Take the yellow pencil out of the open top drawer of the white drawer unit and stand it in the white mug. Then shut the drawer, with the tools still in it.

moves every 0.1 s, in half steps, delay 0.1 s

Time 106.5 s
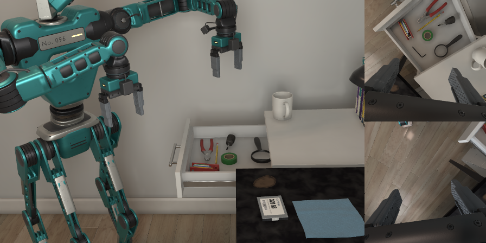C525 R447634546500600500579500562094e382596514 L529635628500600500579500562094e497582695

hold
L500506502
L497514507500500500494
L493530515500506500500
L491548523500512500478
L490564533500518500500
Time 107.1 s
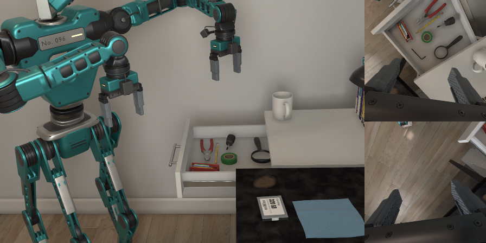C525 R447634546500600500579500562094e382596514 L527642631500600500581500558082e494575696

L486578540500524500472
L485584544500528500500
L485586544500530500473
L483588544500530500500
L483586544500530500475
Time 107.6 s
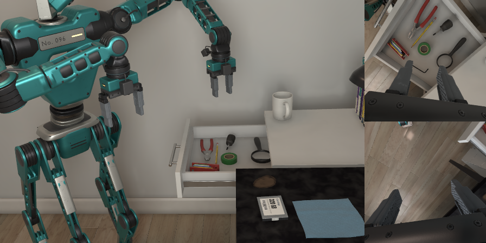C525 R447634546500600500579500562094e382596514 L524663642500600500593500538042e492570697

L484588542500530500500
L486588540500530500486
L487590536500528500500
L490592533500528498500
L491594525500530498500
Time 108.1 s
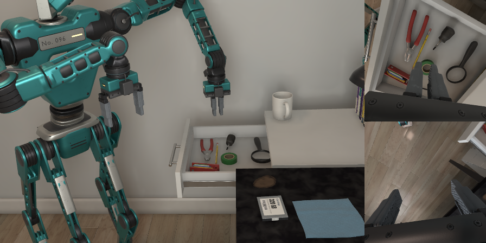C525 R447634546500600500579500562094e382596514 L520691654500600500600500507015e495580696

L492594519500530500500
L495588513500524500500
L498576508500514500500
L500556502500508500500
L500536500
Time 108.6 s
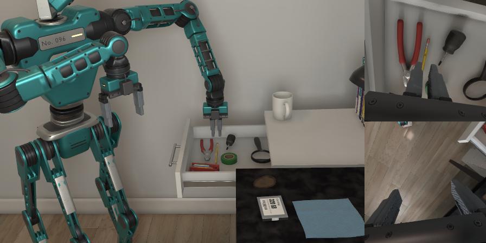C525 R447634546500600500579500562094e382596514 L518712657499600500599501488015e496596695

L500518500
hold
hold
hold
hold
L502512500
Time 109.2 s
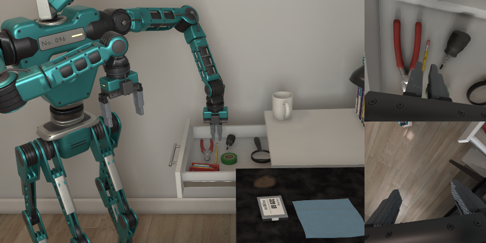C525 R447634546500600500579500562094e382596514 L518715657500600500599500487015e496601694

L504526501
L502540500
L502544500
L500536500
L500524500
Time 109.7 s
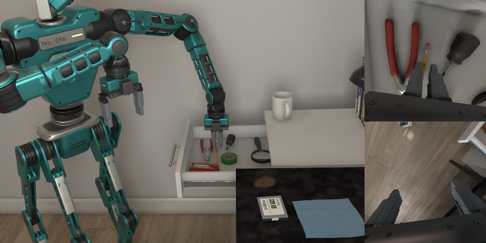C525 R447634546500600500579500562094e382596514 L519724657499600500599501487015e495608693

L500512500
hold
hold
L500500500500500500485
hold
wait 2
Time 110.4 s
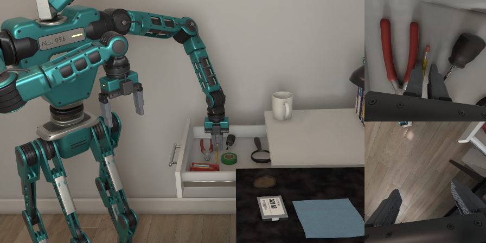C525 R447634546500600500579500562094e382596514 L519726657500600500599500487014e494611692

hold
hold
L500498500
L500492500
L500482500
L500464500
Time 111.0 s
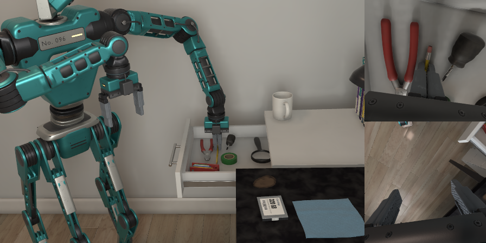C525 R447634546500600500579500562094e382596514 L519726657500600500599500487006e495610692

L500448500
L500440500
L500444500500500500500
L500458500
L500476500
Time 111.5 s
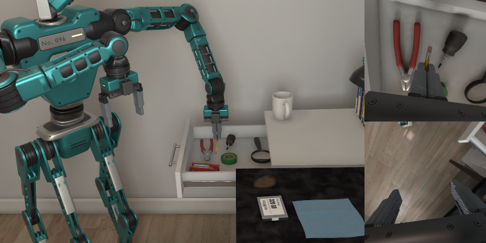C525 R447634546500600500579500562094e382596514 L519712657500600500599500487006e496598695

L500490500
hold
hold
L506490503503502496500
L511476504507506495500
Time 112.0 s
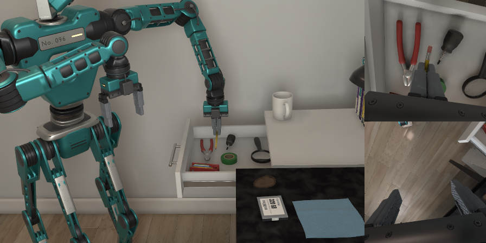C525 R447634546500600500579500562094e382596514 L519709657500600500599500487006e496594695

L521456506512514490500
L531438510517520485500
L542420512524524482500
L552412514527526479500
L558410515527528477500
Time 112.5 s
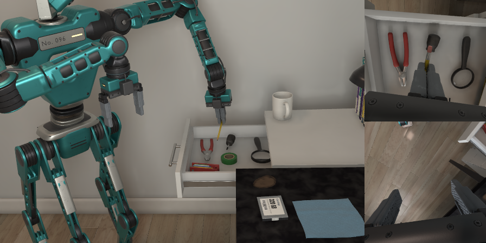C525 R447634546500600500579500562094e382596514 L526695660512598513596492472006e496585696

L562410516527528477500
L566412517529528477500
L570414516529528479500
L576420517527528479500
L580424518527528477500
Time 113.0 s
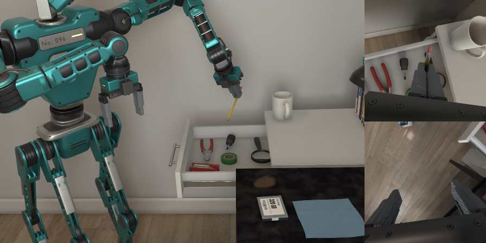C525 R447634546500600500579500562094e382596514 L544670664539587531581483444006e494575696

L586430519527530477500
L590436518527530477500
L595444516527528477500
L599452517527528477500
L602462518527528477500
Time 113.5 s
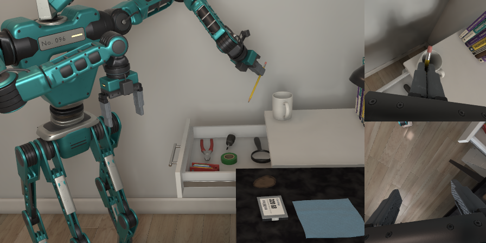C525 R447634546500600500579500562094e382596514 L568651669565566536559486420006e494572695

L602470518527528477500
L593482516524526480500
L579490511520522483500
L556498507513516486500
L532502504508510491500
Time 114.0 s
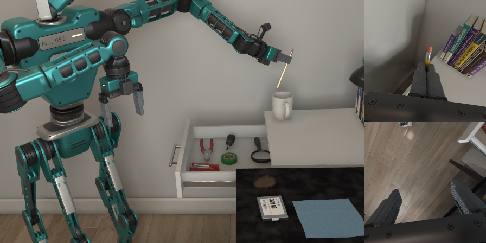C525 R447634546500600500579500562094e382596514 L594643673584544531536498407006e497583694

L514502503505506497500
hold
hold
hold
hold
L500512498
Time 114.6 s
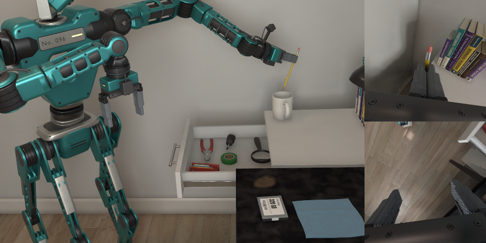C525 R447634546500600500579500562094e382596514 L599643674588539529531500405006e497586694

L498526498
L494546499
L490566498
L489578496
L487580495
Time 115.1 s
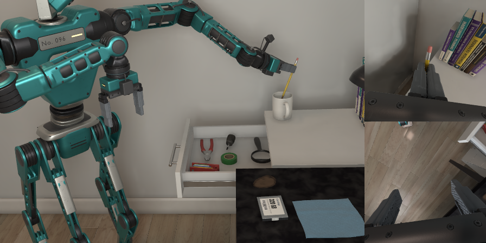C525 R447634546500600500579500562094e382596514 L597655673587539529531500405006e497594694

L489568496
L490552498
L494534499
L496522499500500500524
L498510500
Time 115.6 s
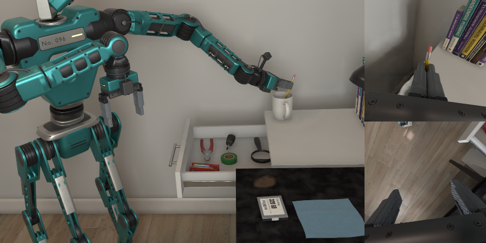C525 R447634546500600500579500562094e382596514 L595670673588539529531500405006e496608692

hold
L500500500
hold
hold
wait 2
L491498496
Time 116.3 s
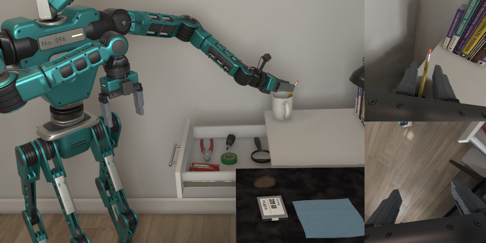C525 R447634546500600500579500562094e382596514 L595671673587539529531500405030e496609691

L477494491
L456488485
L434486481498498500500
L417490478493492503500
L405496475489486506500
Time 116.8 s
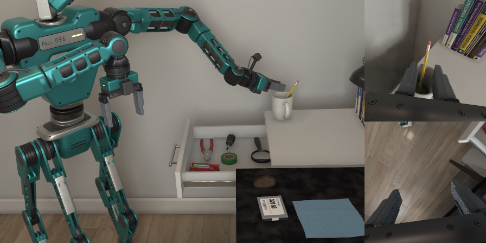C525 R447634546500600500579500562094e382596514 L583668669587540529532499405030e496601694

L398506478482480507500
L396518482478476508500
L398524482476474510500
L398528482476474510500
L396530482476474510500
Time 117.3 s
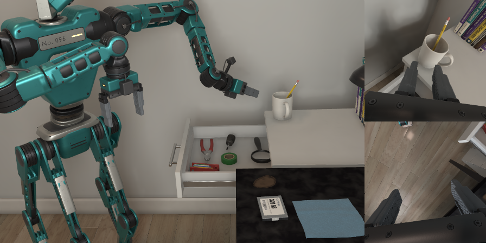C525 R447634546500600500579500562094e382596514 L555672663577552537551485415030e496594695

L396530482476472510500
L398530482476472510500
L398530482475474511500
L396528482475474511500
L396528480478474510500
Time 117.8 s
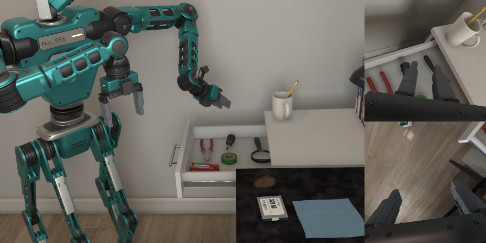C525 R447634546500600500579500562094e382596514 L523681658560569540574472438030e495600695

L398528478478474510500
L398530480476474510500
L398528480476474510500
L396528478476476510500
L396530478476476510500
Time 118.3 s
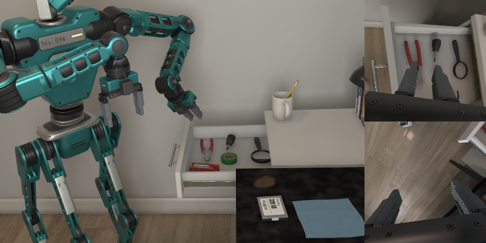C525 R447634546500600500579500562094e382596514 L497688652545582536587468463030e491610696

L400534478478474510500e471554501
L412550481480478508500
L428566482482482507500
L451574490489490504500
L476570495496496501500
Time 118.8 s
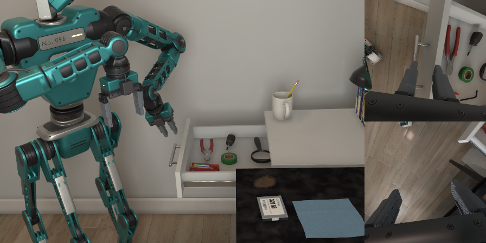C525 R447634546500600500579500562094e382595514 L473701647532591528595470487030e482626697

L492552498
L498532500500500502500
L500514500
L500504500
hold
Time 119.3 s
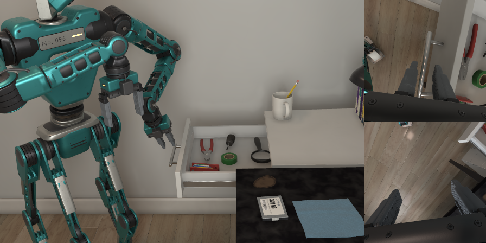C525 R447634546500600500579500562094e382595514 L471712647531591527595471488030e477633696

hold
L504510499
L508524500
L513544498
L517556497
L515548497
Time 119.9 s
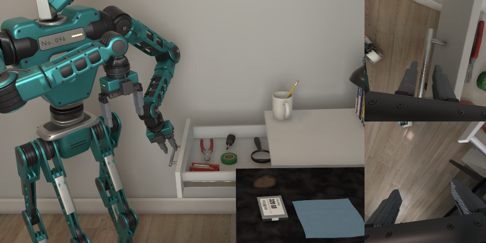C525 R447634546500600500579500562094e382596514 L474721646531591527595471488030e475636694

L511530498
L504514501
hold
L500500500
L500500500500500500470
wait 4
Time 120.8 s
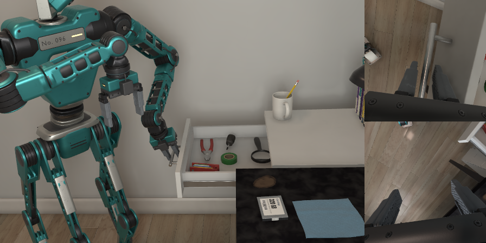C525 R447634546500600500579500562094e382595514 L475725646531591527595471488030e474638693

hold
hold
hold
hold
hold
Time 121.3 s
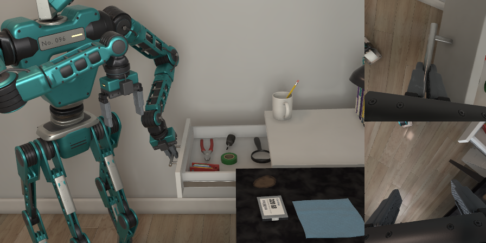C525 R447634546500600500579500562094e382596514 L475725646531591527595471489012e474638693

L502500498
L511500498
L523500496
L546500493
L567500491
L590500487
L607500486
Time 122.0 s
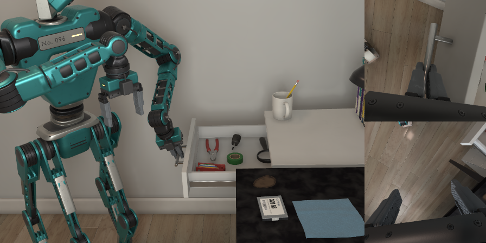C525 R447634546500600500579500562094e382595514 L482725645530591528595472489012e477636692

L615500484
L617500484
L615500484
L615500484
L615500484
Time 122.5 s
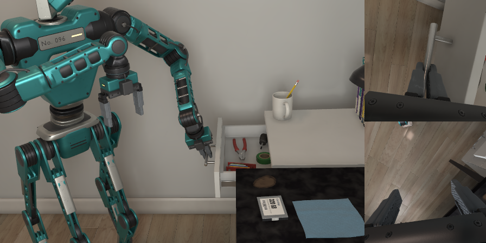C525 R447634546500600500579500562094e382596514 L511725642530591528595472488012e484633686

L613500483
L609500483
L605500484
L593500485
L576500486
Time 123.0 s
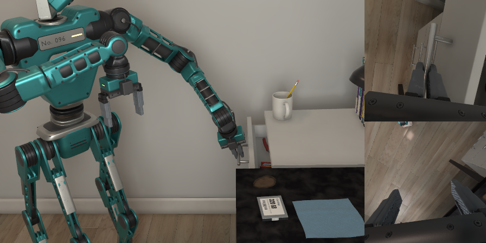C525 R447634546500600500579500562094e382596514 L541725638530591528595472489012e489636674

L553500490
L536500491
L526500493
L516500493498502498518
L501500496
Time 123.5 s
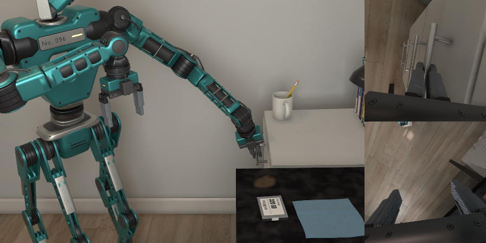C525 R447635546500600500579500562094e382596514 L557725637531591528595471489012e492637663

hold
hold
hold
hold
hold
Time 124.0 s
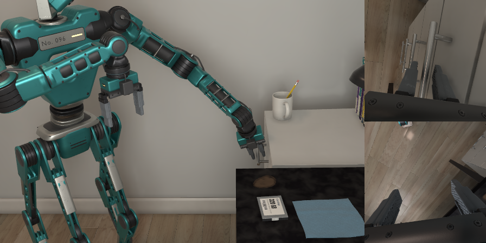C525 R447634546500600500579500562094e382595514 L557725636532591527595471488030e492637663

hold
L496492499
L494480501
L489464502
L479450502500500500514
L460442504
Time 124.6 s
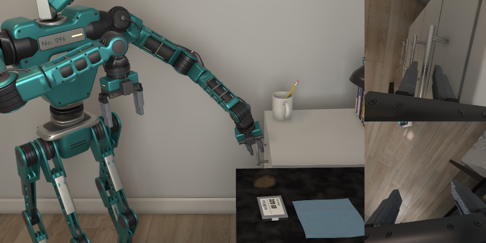C525 R447634546500600500579500562094e382595514 L555719636532591527595470488030e493635667

L446442508500500502529
L444452507
L450464507500498500520
L465478503
L479488502
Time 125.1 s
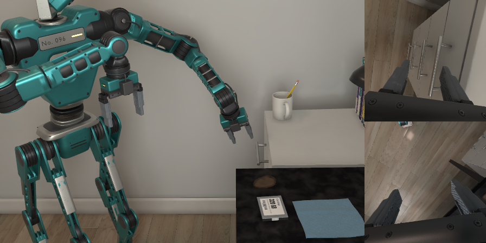C525 R447634546500600500579500562094e382596514 L541706638532591527595470488060e493626682

L491494502
hold
hold
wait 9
L498500500
hold
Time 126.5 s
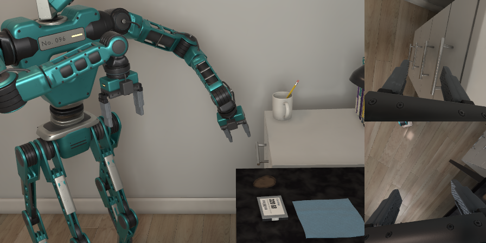C525 R447634546500600500579500562094e382595514 L539705638532591527595470489060e493624684

hold
hold
hold
hold
hold
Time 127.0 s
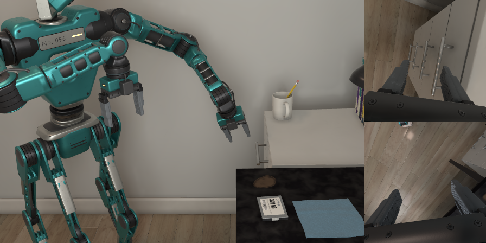C525 R447634546500600500579500562094e382595514 L539705638532591527595471489060e493624684

done
